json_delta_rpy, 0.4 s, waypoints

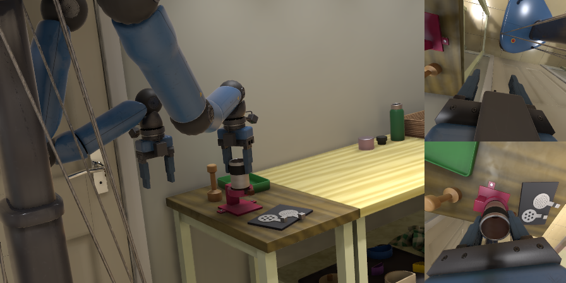R 503 158 127, 1 0 -100, 49 -87 0, 54. L 267 205 136, 0 0 -100, -100 -5 0, 66. Base. Camera -313 -1189 553, 47 86 -21, 86 -50 -10

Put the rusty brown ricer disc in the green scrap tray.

{"right": {"position": {"x": -0.6, "y": -0.1, "z": 6.1}, "rotation": {"roll": 0.0, "pitch": 0.0, "yaw": -0.2}, "grip": 0.47}, "base": {"forward": 0.1, "left": 0.0, "turn_left": 0.0}}
